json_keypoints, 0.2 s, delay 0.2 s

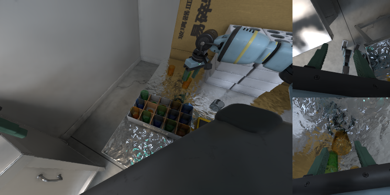R 504 -464 89, 1 1 -100, 5 100 1, 57. L 419 257 221, -1 1 -100, 2 -100 -1, 57. Base. Head -26 52. Camera 203 -32 476, 56 -27 -79, -43 -90 0
{"right": {"points": [502.0, -465.0, 209.2, 501.7, -502.7, 88.9, 505.7, -425.5, 89.6]}, "left": {"points": [420.1, 255.9, 341.4, 420.0, 218.9, 220.9, 418.2, 295.8, 221.8]}, "base": [0.0, 0.0, 0.000], "head": [-0.449, 0.904]}

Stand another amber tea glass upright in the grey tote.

{"right": {"points": [502.7, -463.9, 191.4, 502.1, -502.2, 71.2, 506.1, -425.0, 71.5]}, "left": {"points": [420.5, 255.5, 341.3, 420.3, 218.6, 220.8, 418.5, 295.5, 221.8]}}
